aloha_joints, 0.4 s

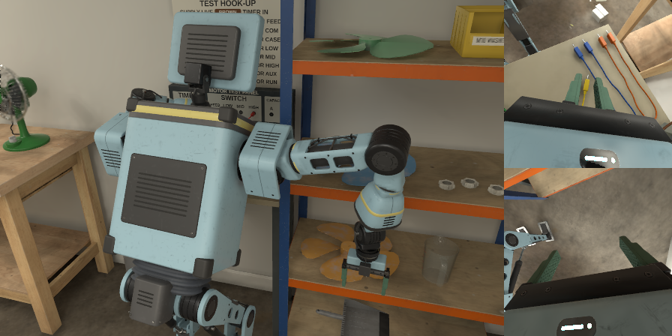R joints 50 115 -97 125 -126 19 -146, 104 -545 713, 0 -1 -100, 1 -100 1, 110. L joints 129 32 -115 92 114 -110 -158, 434 261 897, -55 39 -74, 57 82 0, 24. Torso joints 381. Base. Camera -915 -597 1611, 83 34 -44, 37 -93 -3
[2.251, 0.560, -2.011, 1.605, 1.981, -1.919, -2.762, 0.22, 0.872, 2.013, -1.689, 2.181, -2.197, 0.327, -2.550, 1.00, 0.381, 0.000, 0.000, 0.000]

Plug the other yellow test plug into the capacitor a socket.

[2.242, 0.541, -2.008, 1.554, 1.967, -1.926, -2.793, 0.22, 0.873, 2.010, -1.692, 2.179, -2.199, 0.327, -2.548, 1.00, 0.382, 0.000, 0.000, 0.000]
